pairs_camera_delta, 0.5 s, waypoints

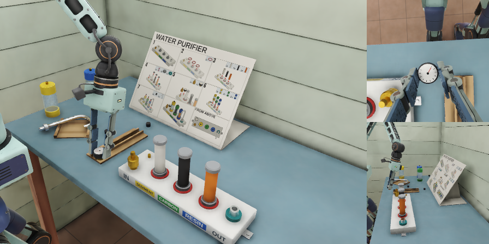R -236 75 902, -16 94 29, -89 -26 36, 36. Base. Camera 1471, 4 -85 -52

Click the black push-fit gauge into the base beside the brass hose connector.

position x=+102 y=-46 z=+7 rotation rx=-0.7 ry=+9.6 rz=+5.7 grip=-9 | base forward=+0 left=+0 turn_left=+0.0
